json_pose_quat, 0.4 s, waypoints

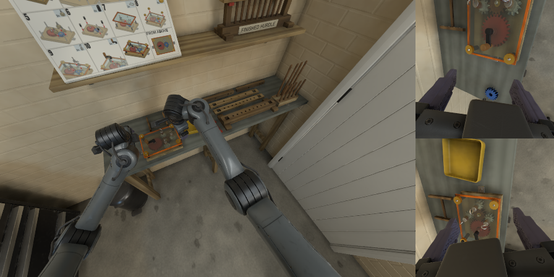R 645 139 180, 31 15 -94, -76 -56 -33, 94. L 571 342 169, 44 21 -87, -83 -28 -48, 94. Base. Head 0 56. Camera 231 0 708, 56 0 -83, 0 -100 0
{"right": {"position": [0.645, 0.139, 0.180], "rotation": [0.136, -0.876, 0.451, -0.104], "gripper": 0.094}, "left": {"position": [0.571, 0.342, 0.169], "rotation": [0.219, -0.789, 0.560, -0.122], "gripper": 0.094}, "base": [0.000, 0.000, 0.000], "head": [-0.001, 0.978]}

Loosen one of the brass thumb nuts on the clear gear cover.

{"left": {"position": [0.617, 0.356, 0.136], "rotation": [0.142, -0.525, 0.839, -0.019], "gripper": 0.046}}
